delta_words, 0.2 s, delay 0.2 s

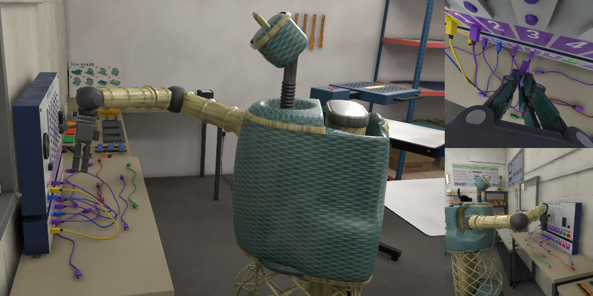R -454 530 1413, -9 96 -26, -25 23 94, 12. Base. Camera 694, 2 30 95, 100 -5 0

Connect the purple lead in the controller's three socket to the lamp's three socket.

R left 5 near 2 tipaway 0 close 12 B500500500
